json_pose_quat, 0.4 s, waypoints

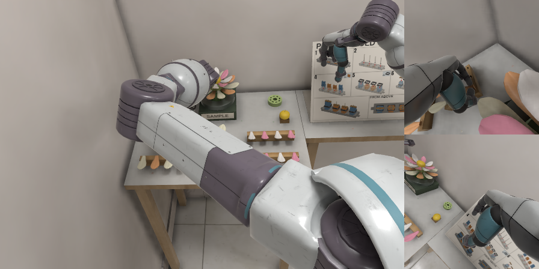R 682 -164 249, 0 0 -100, 100 0 0, 46, tips 22 12 153, 22 103 155, 8 54 93. L 860 345 42, 5 -2 -100, -30 -95 0, 0, tips 24 -43 133, 27 -72 135, 9 -54 84. Base. Camera -100 410 928, 68 -10 -72, -25 -96 -11
{"right": {"position": [0.682, -0.164, 0.249], "rotation": [0.000, -0.707, -0.707, 0.000], "gripper": 0.046, "thumb": [0.022, 0.012, 0.153], "index": [0.022, 0.103, 0.155], "middle": [0.008, 0.054, 0.093]}, "left": {"position": [0.860, 0.345, 0.042], "rotation": [0.006, 0.988, -0.153, 0.025], "gripper": 0.000, "thumb": [0.024, -0.043, 0.133], "index": [0.027, -0.072, 0.135], "middle": [0.009, -0.054, 0.084]}, "base": [0.000, 0.000, 0.000]}

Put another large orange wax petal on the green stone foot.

{"right": {"position": [0.681, -0.164, 0.249], "thumb": [0.022, 0.013, 0.153], "index": [0.022, 0.104, 0.155]}, "left": {"position": [0.828, 0.328, 0.071], "rotation": [0.012, 0.999, 0.031, 0.034], "thumb": [0.025, -0.049, 0.129], "index": [0.028, -0.066, 0.133], "middle": [0.009, -0.055, 0.079]}}
